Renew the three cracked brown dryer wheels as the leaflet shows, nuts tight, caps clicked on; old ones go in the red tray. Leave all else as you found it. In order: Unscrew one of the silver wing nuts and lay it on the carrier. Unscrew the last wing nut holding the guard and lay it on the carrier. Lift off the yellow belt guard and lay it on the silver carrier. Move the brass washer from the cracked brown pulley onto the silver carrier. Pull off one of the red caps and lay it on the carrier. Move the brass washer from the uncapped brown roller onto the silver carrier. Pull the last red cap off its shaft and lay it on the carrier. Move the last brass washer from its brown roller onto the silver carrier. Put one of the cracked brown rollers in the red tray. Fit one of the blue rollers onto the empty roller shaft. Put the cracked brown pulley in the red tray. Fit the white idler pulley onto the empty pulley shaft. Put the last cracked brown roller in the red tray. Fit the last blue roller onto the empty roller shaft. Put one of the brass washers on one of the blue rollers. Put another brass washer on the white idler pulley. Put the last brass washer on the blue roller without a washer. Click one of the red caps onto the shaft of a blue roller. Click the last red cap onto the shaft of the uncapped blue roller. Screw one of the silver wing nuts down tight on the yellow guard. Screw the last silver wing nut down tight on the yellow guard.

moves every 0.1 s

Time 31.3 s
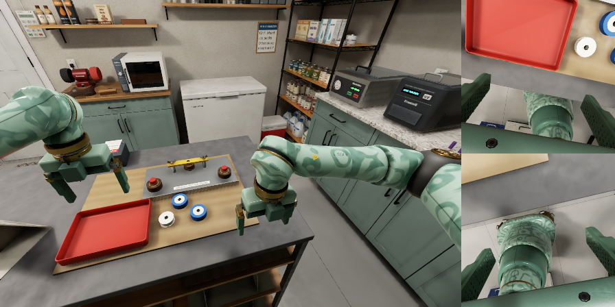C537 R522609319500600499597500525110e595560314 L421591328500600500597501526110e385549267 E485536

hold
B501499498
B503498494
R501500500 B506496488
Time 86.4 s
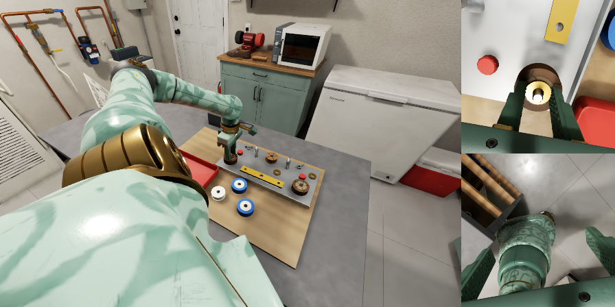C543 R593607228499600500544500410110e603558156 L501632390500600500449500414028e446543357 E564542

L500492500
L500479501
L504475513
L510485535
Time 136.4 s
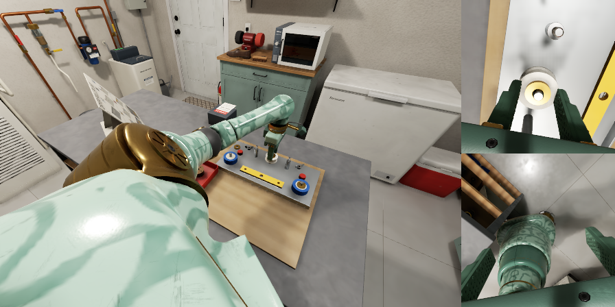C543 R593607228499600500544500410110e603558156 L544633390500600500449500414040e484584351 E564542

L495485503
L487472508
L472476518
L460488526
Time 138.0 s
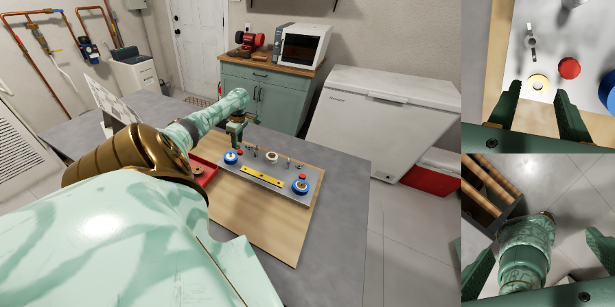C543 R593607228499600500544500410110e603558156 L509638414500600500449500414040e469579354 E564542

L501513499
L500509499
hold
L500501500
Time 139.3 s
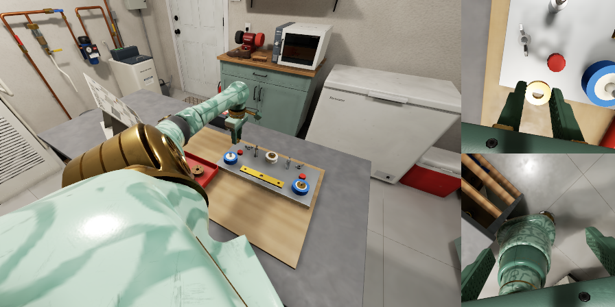C543 R593607228499600500544500410110e603558156 L507627410500600501449501414028e463577354 E564542

L487466465499500500500e456480497
L486476457e457483493
L487487458
L489494465
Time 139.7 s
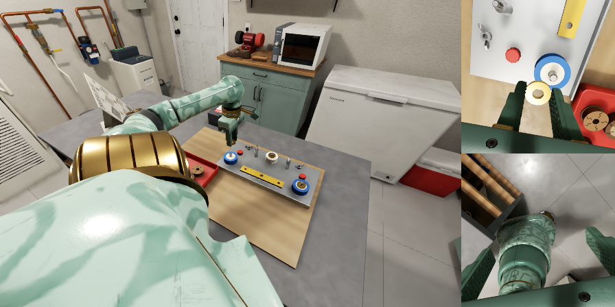C543 R593607228499600500544500410110e603558156 L503619393500600501448501414028e445570351 E564542

L493498479
hold
hold
hold
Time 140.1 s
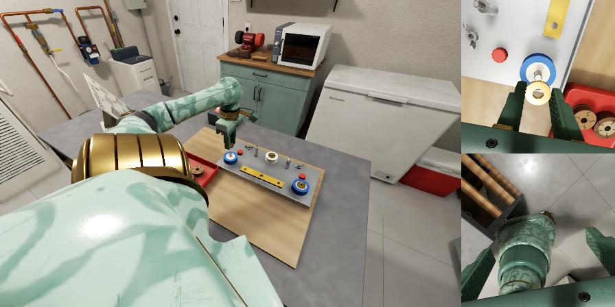C543 R593607228499600500544500410110e603558156 L501619390500600500448500414028e441571349 E564542

L500511499
L501522499
L501522500
L501515500
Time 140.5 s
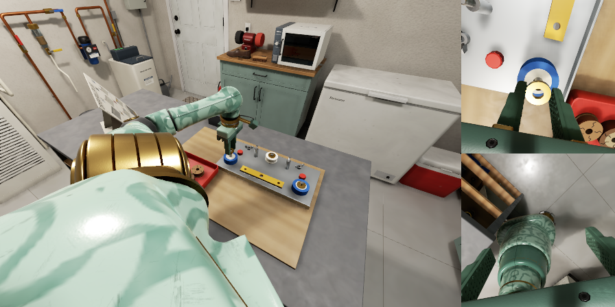C543 R593607228499600500544500410110e603558156 L502627390500600500448499414028e442574348 E564542

L500512499
L499511500
L500511500
L500510499500500500512
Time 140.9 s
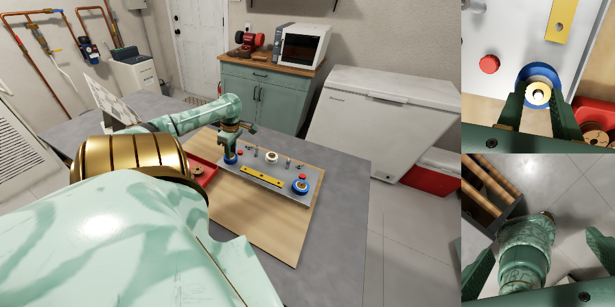C543 R593607228499600500544500410110e603558156 L502632390500600500448500414028e443578347 E564542

L500505500
L500501500
hold
L500497500e501502499
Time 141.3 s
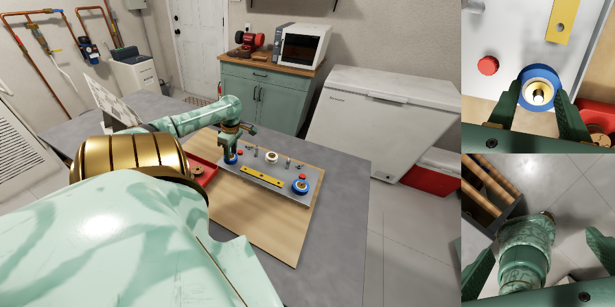C543 R593607228499600500544500410110e603558156 L502632390500600500448500414040e443578347 E564542

L503485505
L508475512500500500497
L517485524
L525502534e541504514
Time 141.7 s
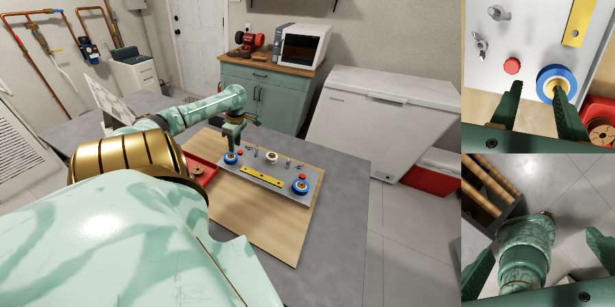C543 R593607228499600500544500410110e603558156 L507627398499600500449499414037e449574352 E564542

L521519528
L512530514501500499500
L504523505
L500509501501500500497
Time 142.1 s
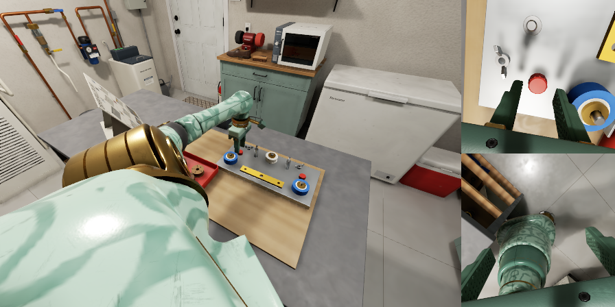C543 R593607228499600500544500410110e603558156 L511636404500600500449500414037e461581352 E564542

hold
L500500499
hold
hold
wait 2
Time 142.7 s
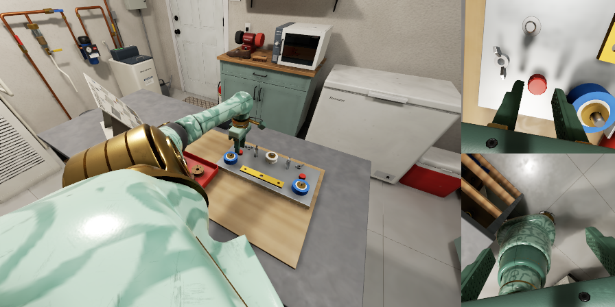C543 R593607228499600500544500410110e603558156 L511636403500600500449500414034e461581352 E564542

L501506500
L501512500
L501512500500500499500
L500508500
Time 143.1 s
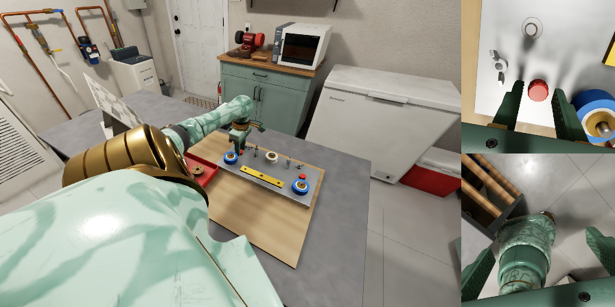C543 R593607228499600500544500410110e603558156 L512640404500600500449500414034e462583351 E564542

L500504500
hold
hold
L500499499500500500465
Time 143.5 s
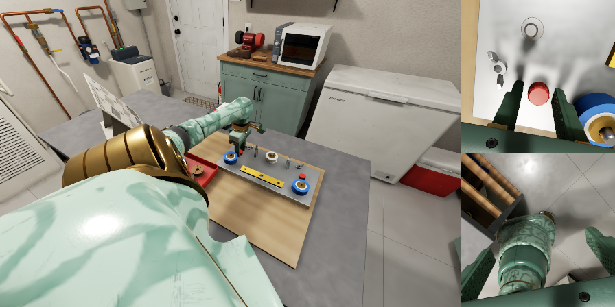C543 R593607228499600500544500410110e603558156 L512641404500600500449500414034e462583351 E564542

hold
hold
hold
L499496500
L498480499
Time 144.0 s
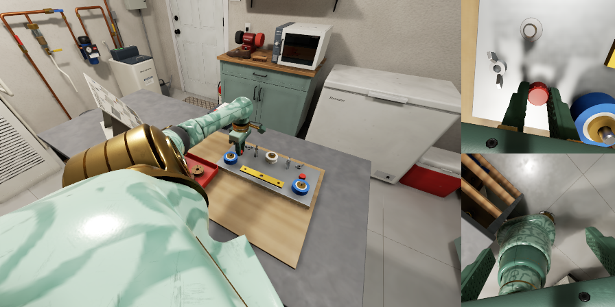C543 R593607228499600500544500410110e603558156 L512640403500600500449500414023e462583351 E564542

L496463495
L488456486500500500500
L481457477e463471502
L478470470e463479495
